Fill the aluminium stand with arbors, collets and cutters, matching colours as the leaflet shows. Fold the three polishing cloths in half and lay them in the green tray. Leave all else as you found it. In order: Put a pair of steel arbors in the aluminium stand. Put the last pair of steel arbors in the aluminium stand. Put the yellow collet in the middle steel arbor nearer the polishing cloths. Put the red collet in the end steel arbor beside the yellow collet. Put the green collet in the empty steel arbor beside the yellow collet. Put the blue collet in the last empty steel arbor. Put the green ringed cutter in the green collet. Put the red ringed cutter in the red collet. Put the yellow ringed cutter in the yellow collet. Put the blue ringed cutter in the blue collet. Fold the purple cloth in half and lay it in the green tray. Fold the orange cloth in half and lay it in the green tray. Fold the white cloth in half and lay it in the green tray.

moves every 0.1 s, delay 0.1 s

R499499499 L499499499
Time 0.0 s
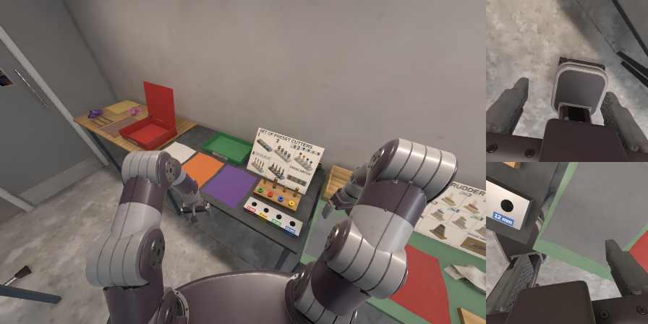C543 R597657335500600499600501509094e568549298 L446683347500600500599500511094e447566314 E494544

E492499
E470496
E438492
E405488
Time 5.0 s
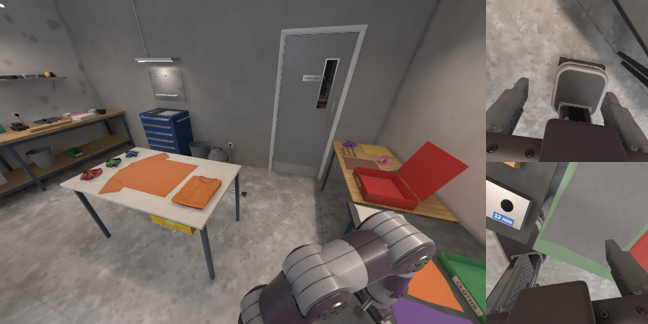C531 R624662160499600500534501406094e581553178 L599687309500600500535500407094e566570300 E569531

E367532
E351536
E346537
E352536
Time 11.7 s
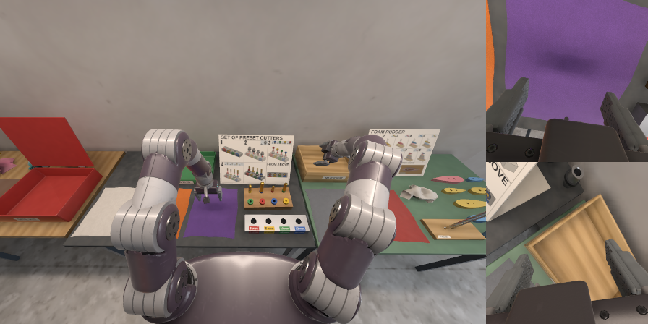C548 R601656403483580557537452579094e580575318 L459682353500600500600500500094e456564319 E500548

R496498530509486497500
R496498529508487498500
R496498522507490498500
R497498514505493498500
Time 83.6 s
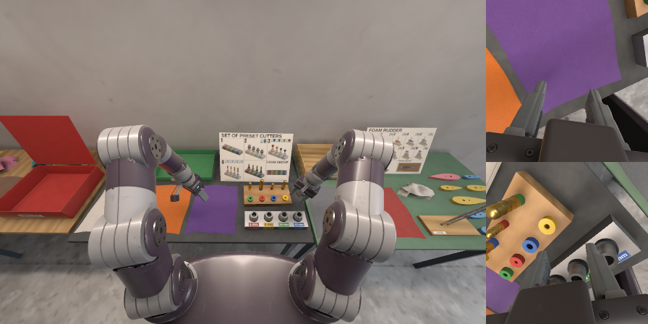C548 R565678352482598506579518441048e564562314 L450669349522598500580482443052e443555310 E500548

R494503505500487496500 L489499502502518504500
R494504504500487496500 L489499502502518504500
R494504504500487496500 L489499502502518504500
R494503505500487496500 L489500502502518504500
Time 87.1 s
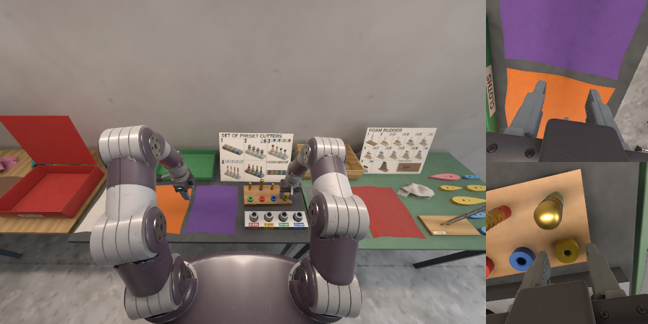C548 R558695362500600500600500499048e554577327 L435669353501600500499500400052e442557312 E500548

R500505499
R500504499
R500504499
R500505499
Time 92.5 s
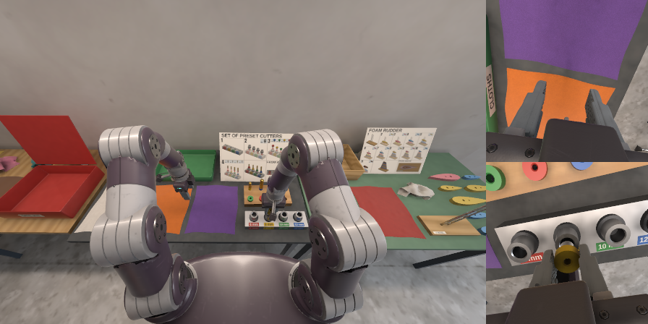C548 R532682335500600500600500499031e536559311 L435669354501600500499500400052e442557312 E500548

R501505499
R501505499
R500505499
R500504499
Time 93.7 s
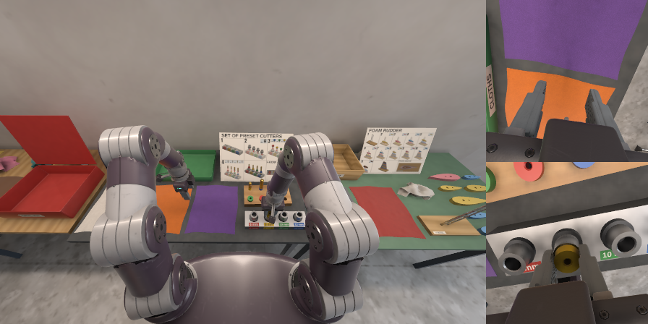C548 R532689335500600500600500498031e536565315 L436669354501600500499500400052e442557312 E500548

hold
hold
hold
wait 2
R500499499500500500515
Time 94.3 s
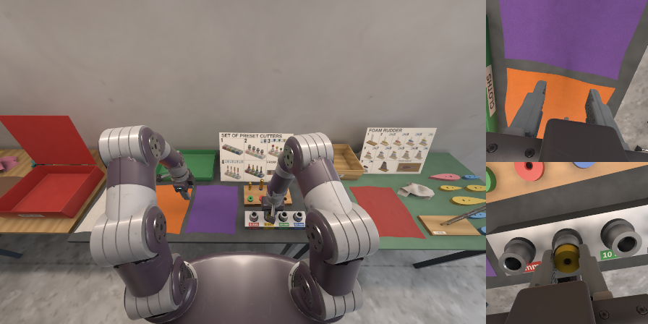C548 R532689335500600500600500498031e536564315 L435669354501600500499500400052e442557312 E500548

R500499499500500500514
hold
hold
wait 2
R501492499
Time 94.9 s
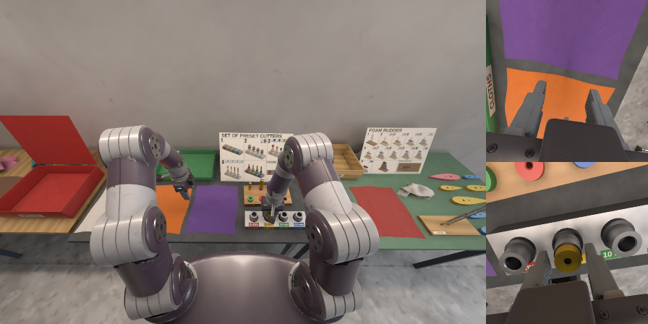C548 R532689335500600500600500498045e536564315 L435669354501600500499500400052e442557312 E500548

R501484500
R499481505500499499500
R498484511
R496491520500500500500
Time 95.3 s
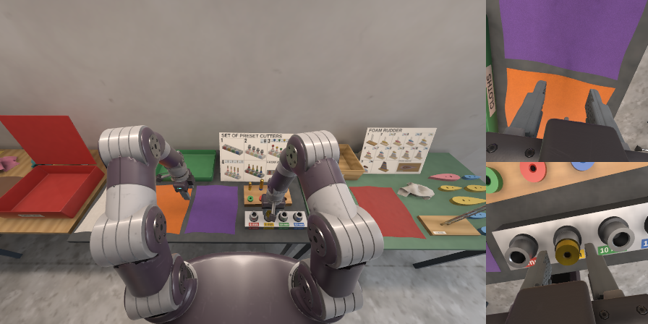C548 R532684336500600500600500499045e536561312 L435669354501600500499500400052e442557312 E500548

R494498527
R494502530
R494503530
R494507527
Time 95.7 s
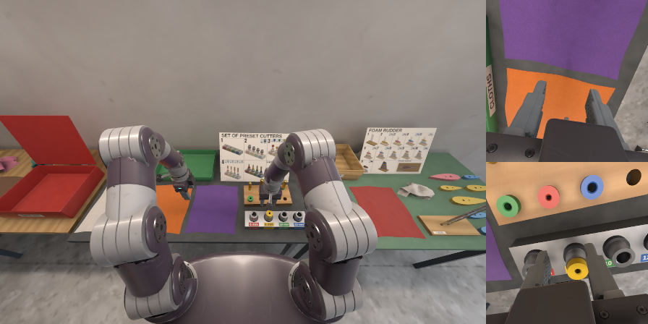C548 R529682347500600500600500499045e535562315 L435669354501600500499500400052e442557312 E500548

R495511524
R496517520
R496522517
R497519512
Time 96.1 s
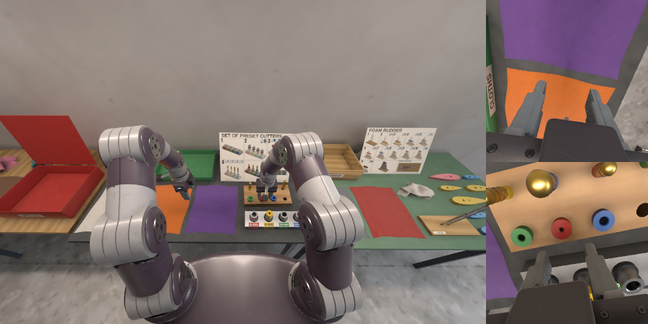C548 R527687358500600499600500499045e534570322 L435669353501600500499500400052e442557312 E500548

R499512507
R500505503
R500501500
hold
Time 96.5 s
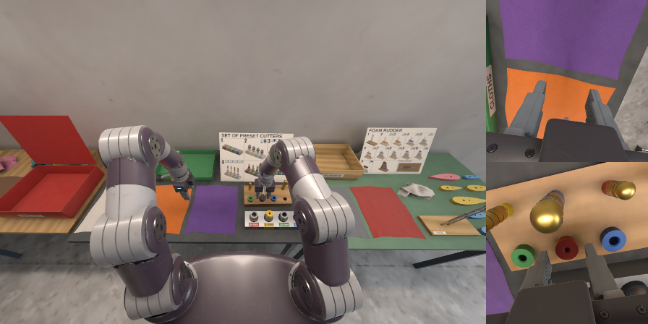C548 R526693361500600500600500499045e533576326 L435669353501600500499500400052e442557312 E500548

hold
hold
R501502499
R501504499
R500505499
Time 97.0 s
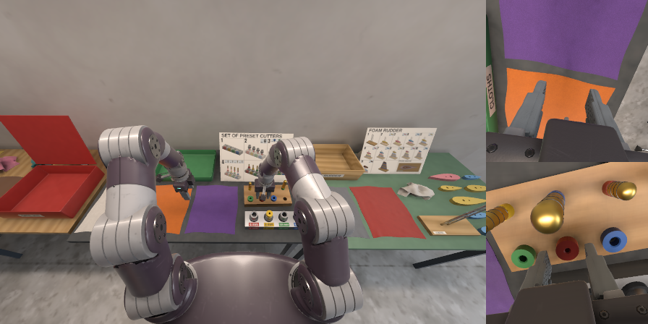C548 R526694362500600500600500499045e533576326 L435669353501600500499500400052e442557312 E500548

R500505499
R501505499
R501505500
R500505499
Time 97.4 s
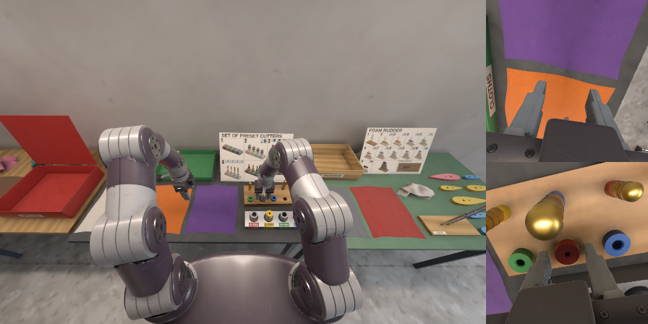C548 R526696362500600500600500499045e533578327 L435669353501600500499500400052e442557312 E500548

R500505499
R501505499
R501504499
R500504499
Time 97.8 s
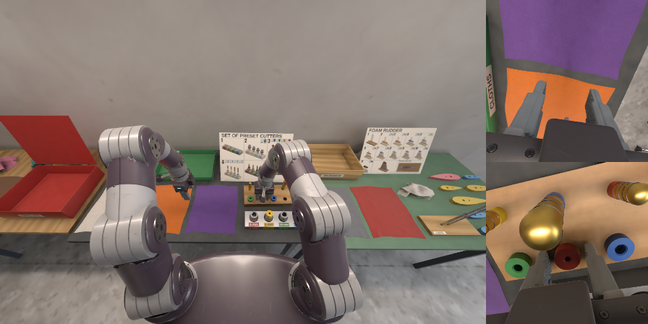C548 R527699362500600500600500499045e533581328 L435669353501600500499500400052e442557312 E500548

hold
hold
R501499499501500500460
R501500499500500500460
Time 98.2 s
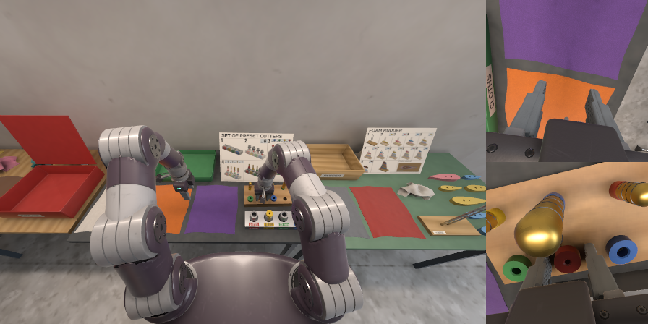C548 R526700362500600500600500499045e533581328 L435669353501600500499500400052e442557312 E500548

R501500499500500500469
hold
hold
hold
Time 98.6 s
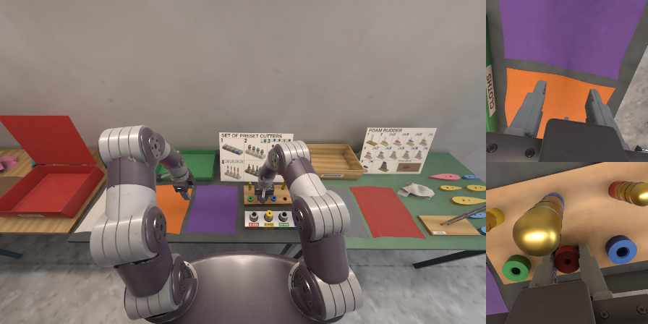C548 R527700362500600500600500499031e533581328 L436669353501600500499500400052e442557312 E500548

R500492499
R500484499
R500477499
R500473498
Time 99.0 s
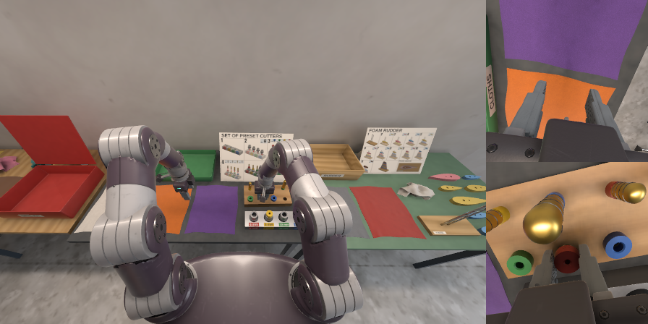C548 R526696361500600501600500499031e533579327 L435669353501600500499500400052e442557312 E500548

R500471498
R499473496
R497476492
R495479488
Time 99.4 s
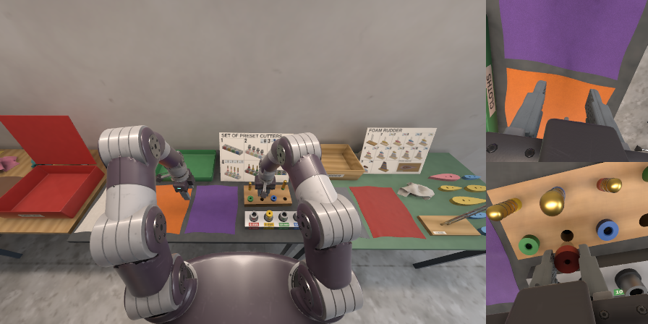C548 R526684361500600501600500498031e533570322 L435669353501600500499500400052e442557312 E500548

R493483483
R491487479
R489489476
R489490474
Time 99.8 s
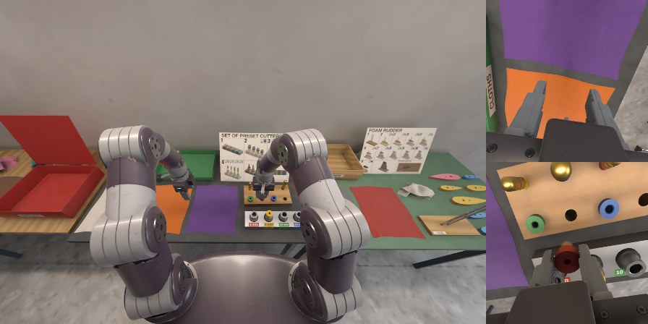C548 R522678353500600501600500499031e532563316 L435669353501600500499500400052e442557312 E500548

R489493474
R488496474
R488499474
R489502474
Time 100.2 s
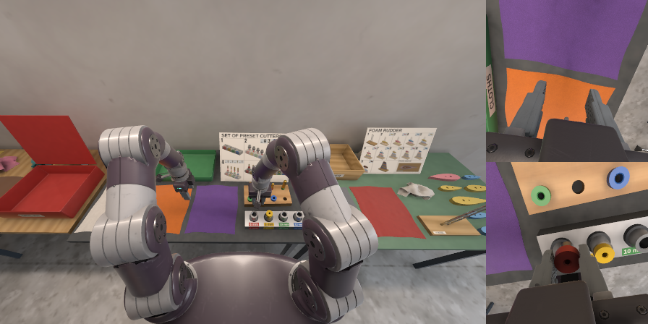C548 R517675343501600501600499499031e529558310 L435669354501600500499500400052e442557312 E500548

R491502480
R494501486
R497500493
hold
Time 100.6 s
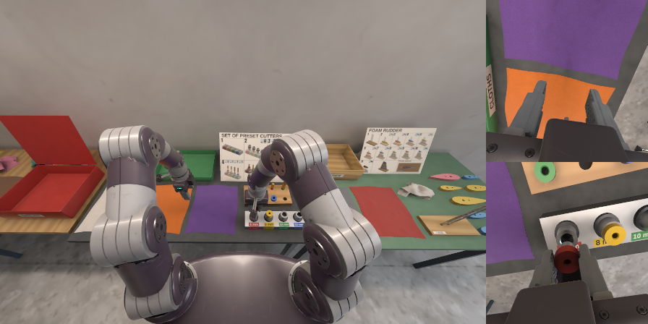C548 R514676336501600501600499499031e526557306 L436669354501600500499500400052e442557312 E500548

R501499499
hold
hold
R501501499
R502503498
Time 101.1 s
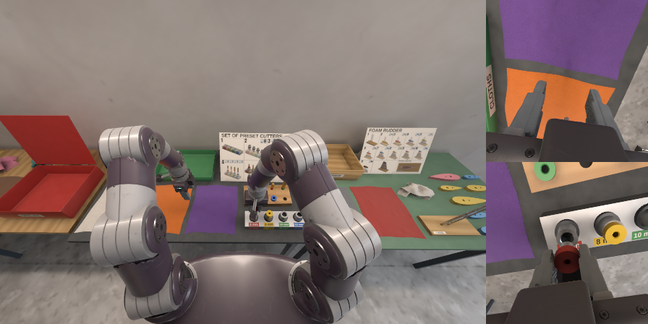C548 R514676335500600500600500499031e526557306 L436669354501600500499500400052e442557312 E500548

R501504499
R501505499
R501505499
R501505499
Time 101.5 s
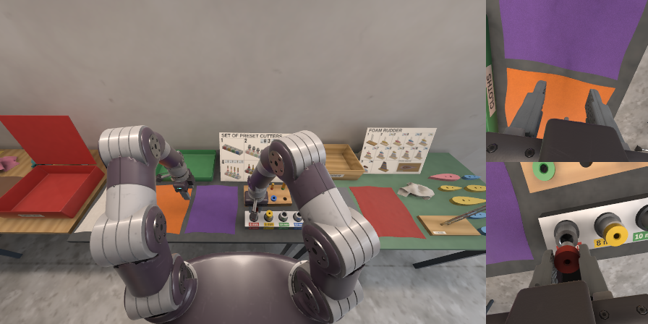C548 R514678335500600500600500499031e526558307 L436669354501600500499500400052e442557312 E500548

R500504499
R500504499
R501505499
R501505499
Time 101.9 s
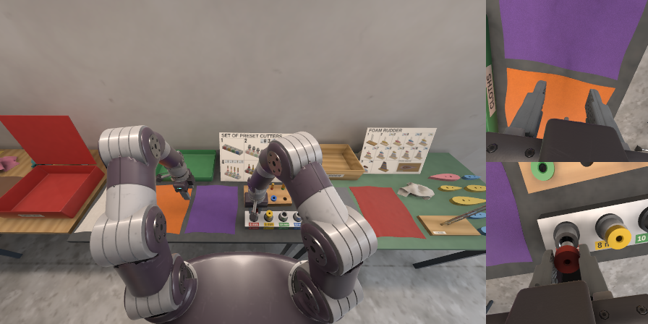C548 R514681335500600500600500499031e525560308 L436669354501600500499500400052e442557312 E500548

R500504499
R500504499
R501505499
R501505499
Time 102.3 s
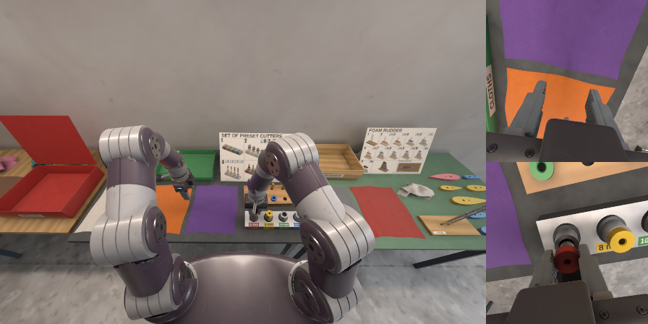C548 R514683335500600500600500499031e524561310 L436669354501600500499500400052e442557312 E500548

R501504499
R501504499
R501505499
R501505499
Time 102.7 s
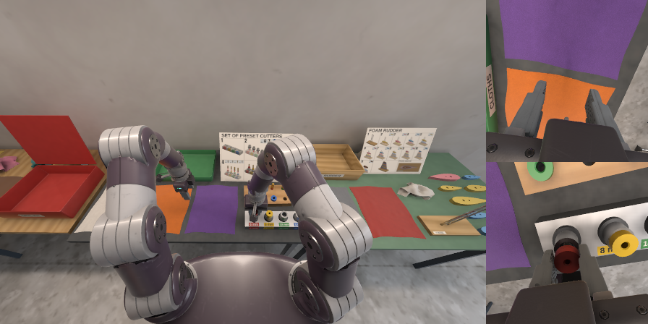C548 R514685335500600500600500499031e524563311 L436669354501600500499500400052e442557312 E500548

R501504499
R501504499
R501505499
R500505499
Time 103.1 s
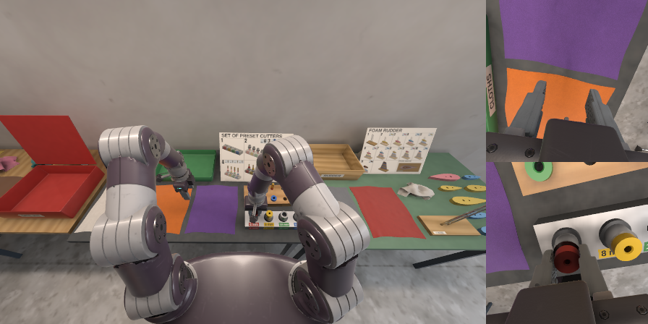C548 R514688335500600500600500499031e523565312 L436669354501600500499500400052e442557312 E500548

R500504499
R501504499
R501499499
hold
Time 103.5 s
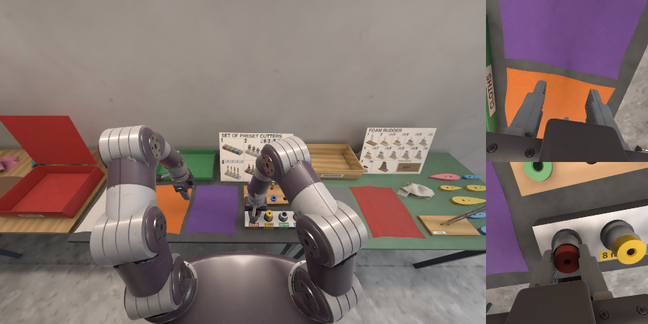C548 R514689336500600500600500499031e523566313 L435669354501600500499500400052e442557312 E500548

hold
hold
hold
hold
R501499499500500500514
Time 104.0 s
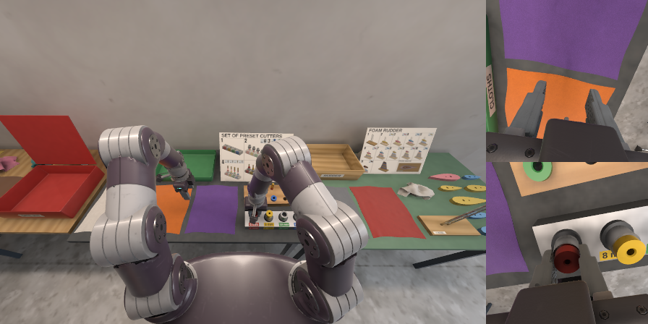C548 R514689335500600501600500499031e523566313 L436669354501600500499500400052e442557312 E500548

hold
hold
R500499499
hold
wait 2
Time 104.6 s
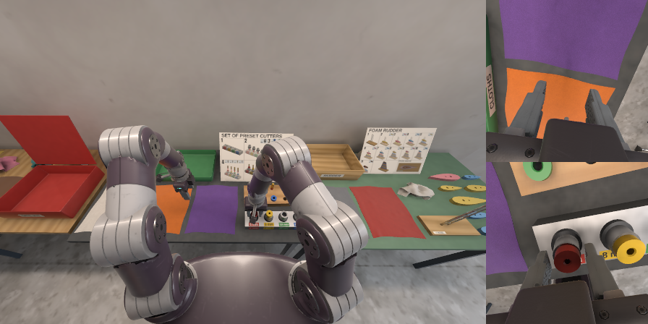C548 R514689335500600500600500499045e523566313 L436669354501600500499500400052e442557312 E500548

R501492499
R501484500
R500481504
R499484511499500501500
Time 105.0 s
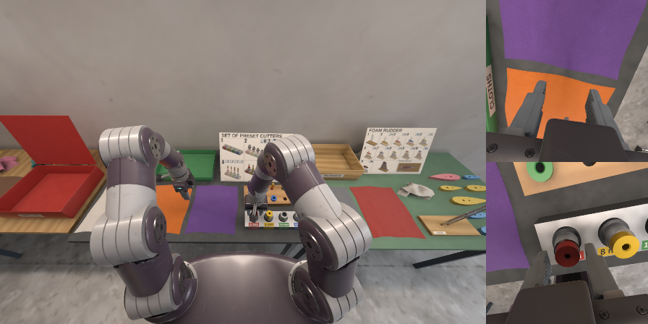C548 R514685336500600501600500499045e524563311 L436669354501600500499500400052e442557312 E500548

R498491520
R497498526
R496502529
R497503529
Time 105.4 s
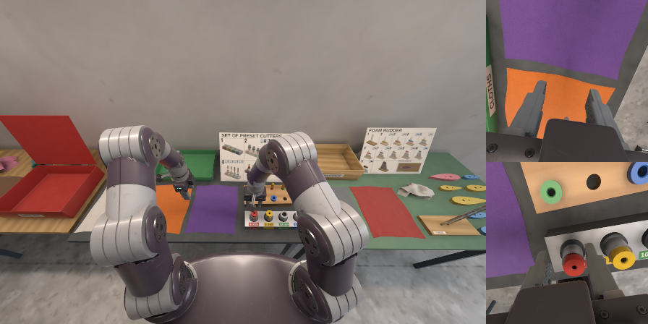C548 R513682345499600499600501499045e525563313 L435669354501600500499500400052e442557312 E500548

R497506527
R497511524
R498518521
R499522517
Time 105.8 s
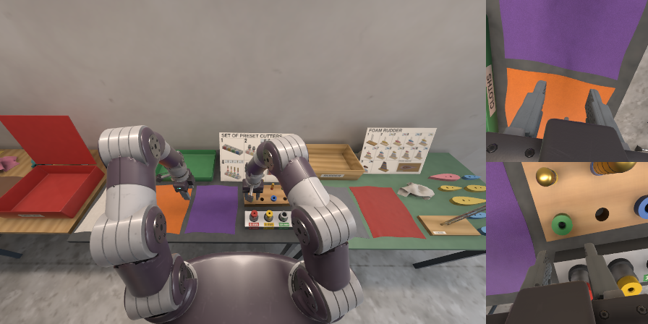C548 R511686356500600499600500499045e525569319 L436669353501600500499500400052e442557312 E500548

R499518512
R499512507
R500506502
hold
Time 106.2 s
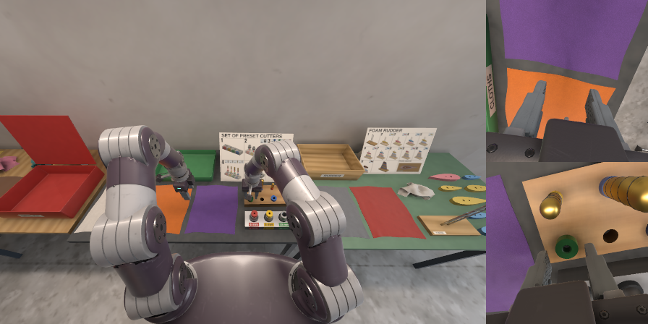C548 R511693361500600499600500499045e524578324 L436669353501600500499500400052e442557312 E500548

hold
hold
hold
R500501500
R500503500501500499500
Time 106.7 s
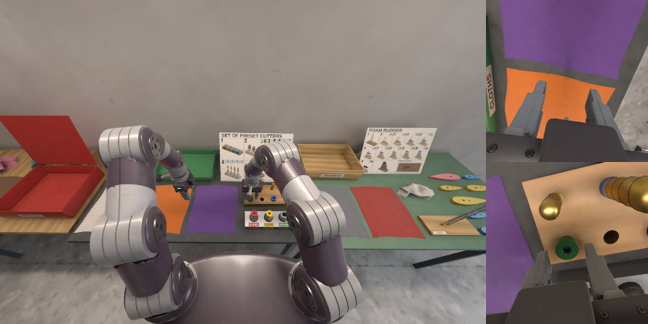C548 R511693361499600500600501499045e524578324 L436669353501600500499500400052e442557312 E500548

R500505499
R500505499
R501505499
R501505499
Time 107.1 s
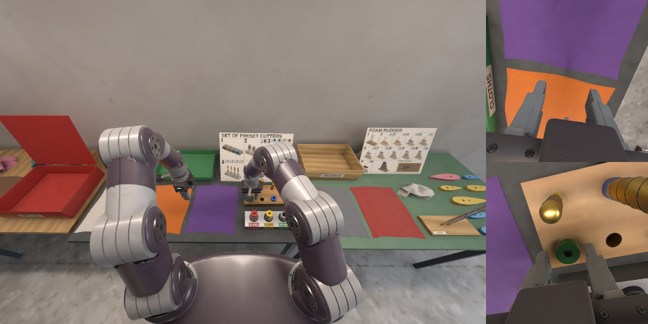C548 R510696362500600500600500499045e523580325 L436669353501600500499500400052e443557312 E500548

R501505499
R501505499
R501505500
R500504500
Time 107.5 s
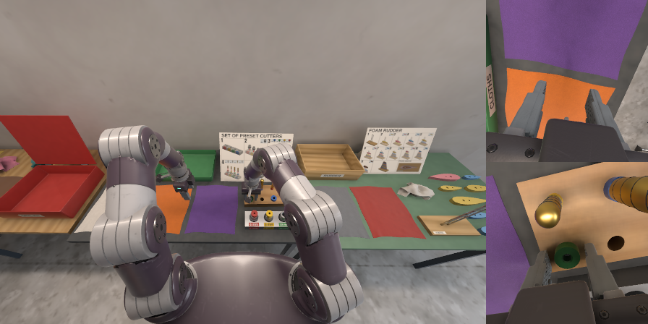C548 R511698361500600500600500499045e523582326 L436669353501600500499500400052e442557312 E500548

R500503499
R501502499
R501501499
hold
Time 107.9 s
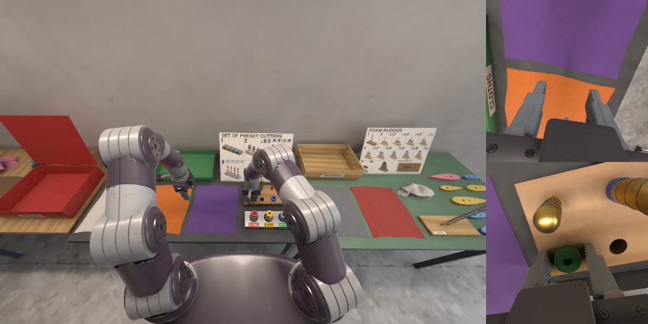C548 R511700362500600500600500499045e523583326 L436669353501600500499500400052e442557312 E500548

hold
R501499499500500500460
R501499499500500500460
R500499499500500500466
R500499499
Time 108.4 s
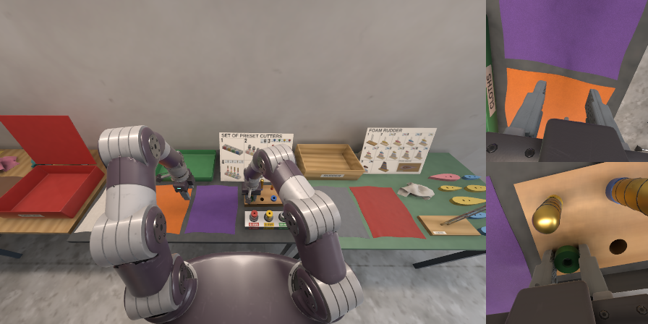C548 R511700362500600500600500499031e523583326 L436669353501600500499500400052e442557312 E500548

hold
hold
R501492499
R501484499
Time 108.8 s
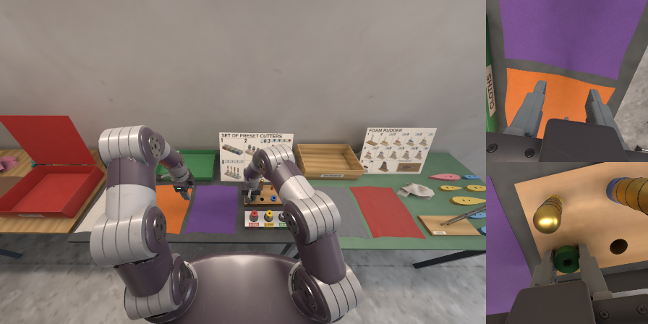C548 R511700361501600500600499499031e522583326 L436669353501600500499500400052e442557312 E500548

R501477499
R501472499
R502472498
R503474497
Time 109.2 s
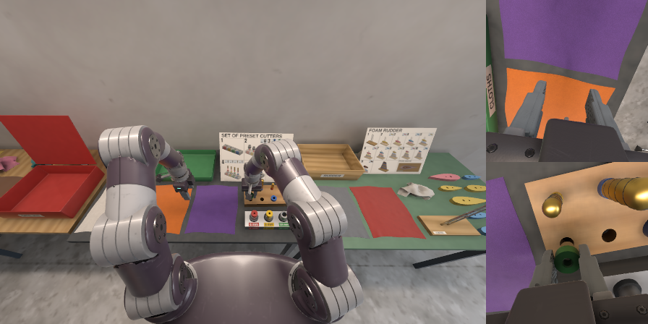C548 R511690362500600501600500499031e524576323 L436669353501600500499500400052e442557312 E500548

R507478494
R512482492
R517487489
R520490486
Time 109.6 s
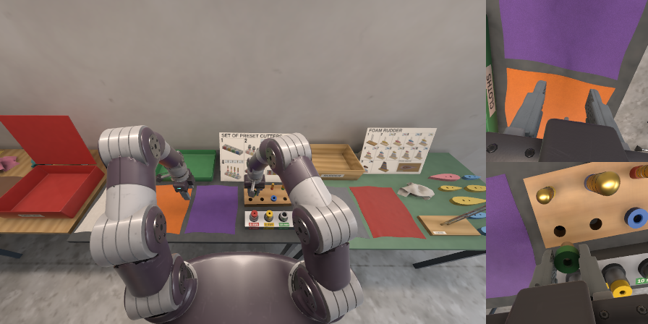C548 R514681359500600501600500499031e526569319 L436669353501600500499500400052e442557312 E500548

R522493484
R524494483
R525495483
R524494484
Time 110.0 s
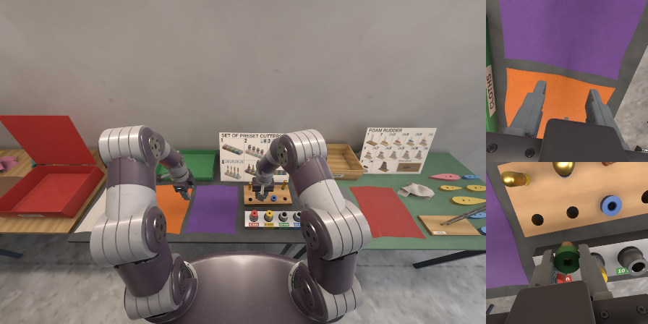C548 R524678352500600500600500499031e532563316 L436669353501600500499500400052e442557312 E500548

R524494484
R524495483
R524495483
R524495483
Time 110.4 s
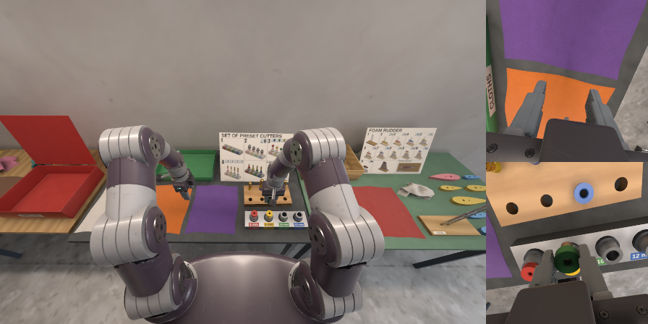C548 R534676346500600500600500499031e538559312 L435669353501600500499500400052e442557312 E500548

R524497484
R524499484
R524501484
R523502484
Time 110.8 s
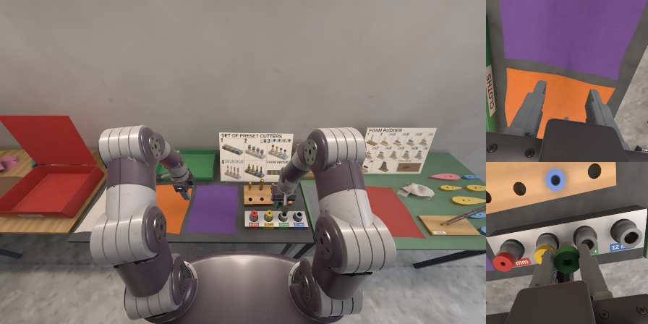C548 R544676339500600500600500499031e544556308 L435669354501600500499500400052e442557312 E500548

R518501487
R512501491
hold
R502500498
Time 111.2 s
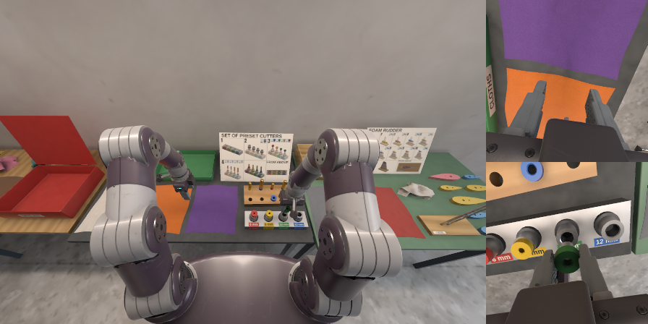C548 R550677335500600500600500499031e548555307 L435669354501600500499500400052e442557312 E500548

hold
R500499499
hold
R499501500
R499503500
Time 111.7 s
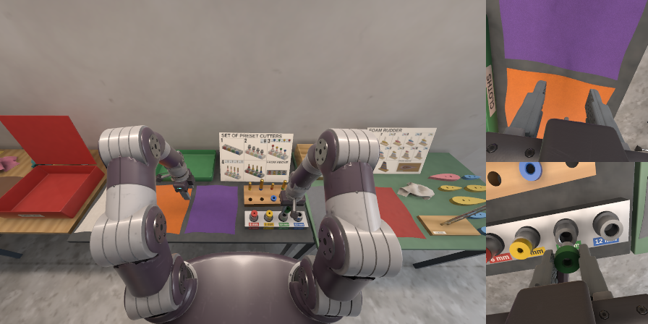C548 R550677334500600500600500499031e549555307 L435669354501600500499500400052e442557312 E500548

R499504500
R500505500
R500505499
R500505499
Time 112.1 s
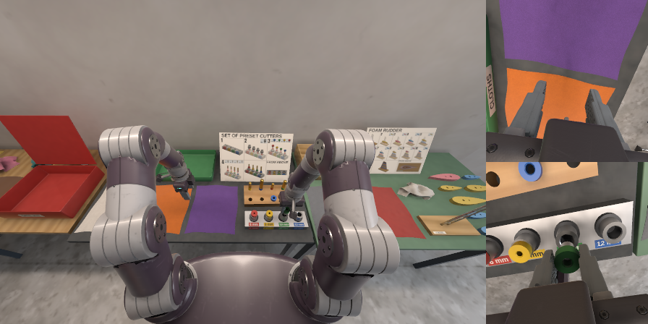C548 R550679335500600500600500499031e548556308 L435669354501600500499500400052e442557312 E500548

R500505499
R500505499
R500504499
R500504499
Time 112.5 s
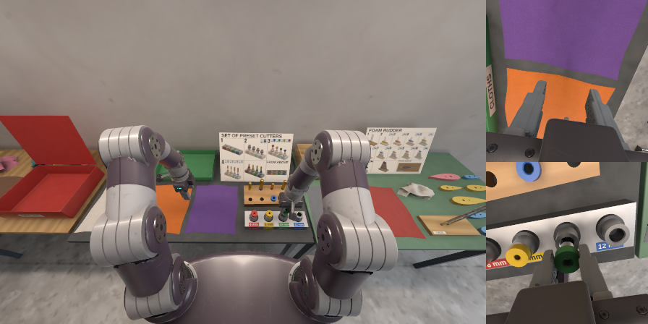C548 R550681335500600500600500499031e548558310 L435669354501600500499500400052e442557312 E500548

R501505499
R501505499
R500505499
R500505499
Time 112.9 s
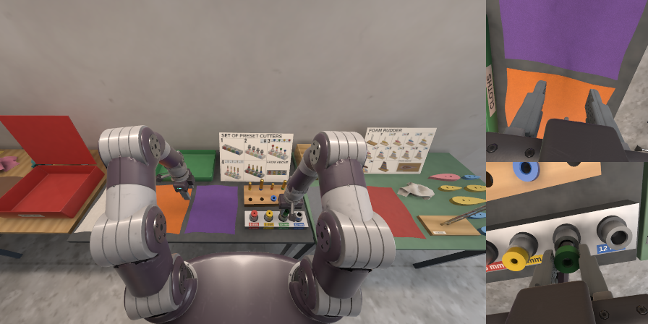C548 R550684335500600500600500499031e549560312 L435669354501600500499500400052e442557312 E500548

R500505499
R500505499
R500505499
R500505499
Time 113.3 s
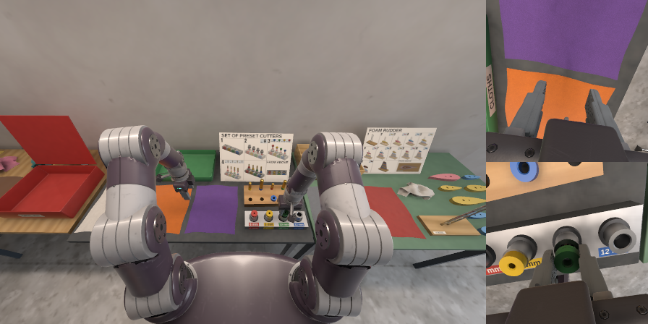C548 R550686335500600500600500499031e549562313 L435669354501600500499500400052e442557312 E500548

R500505499
R500505499
R500504499
R500504499
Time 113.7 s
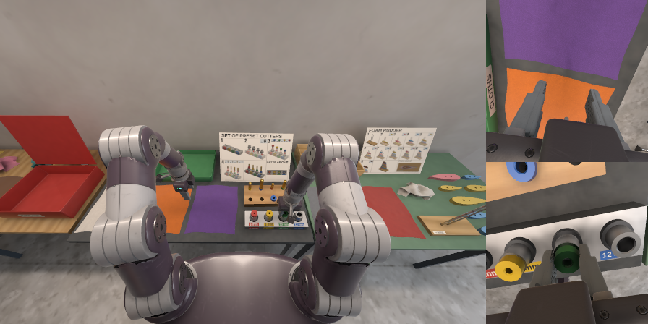C548 R550689335500600500600500499031e549564315 L435669354501600500499500400052e442557312 E500548

hold
R500499499
hold
hold
